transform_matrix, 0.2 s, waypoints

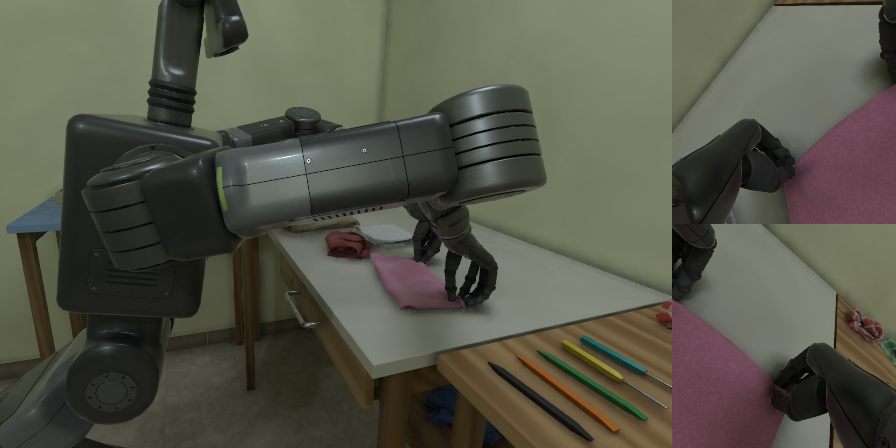R 566 -45 817, -13 0 -99, 99 1 -13, 9, tips 15 33 125, 21 56 126, 4 58 126, -13 56 122, -28 58 110. L 593 160 817, -22 4 -98, -96 17 22, 0, tips 15 -38 125, 21 -52 126, 4 -52 126, -12 -47 121, -28 -49 109. Base. Camera 136 -632 1139, 27 93 -26, 96 -27 4
right matrix: -0.012 0.992 -0.127 0.566 1.000 0.012 0.002 -0.045 0.004 -0.126 -0.992 0.817; gripper: 0.009; thumb: 0.015 0.033 0.125; index: 0.021 0.056 0.126; middle: 0.004 0.058 0.126; ring: -0.013 0.056 0.122; little: -0.028 0.058 0.110
left matrix: -0.177 -0.960 -0.219 0.593 -0.984 0.173 0.038 0.160 0.002 0.222 -0.975 0.817; gripper: 0.000; thumb: 0.015 -0.038 0.125; index: 0.021 -0.052 0.126; middle: 0.004 -0.052 0.126; ring: -0.012 -0.047 0.121; little: -0.028 -0.049 0.109
base: 0.000 0.000 0.000

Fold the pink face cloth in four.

right matrix: -0.012 0.989 -0.145 0.564 1.000 0.012 -0.001 -0.045 0.001 -0.145 -0.989 0.813; gripper: 0.000; thumb: 0.015 0.040 0.125; index: 0.021 0.049 0.125; middle: 0.004 0.052 0.126; ring: -0.013 0.050 0.122; little: -0.028 0.052 0.110
left matrix: -0.178 -0.959 -0.222 0.591 -0.984 0.174 0.040 0.160 0.000 0.225 -0.974 0.816; thumb: 0.019 -0.072 0.108; index: 0.019 -0.033 0.117; middle: 0.005 -0.041 0.121; ring: -0.012 -0.048 0.122; little: -0.028 -0.050 0.109
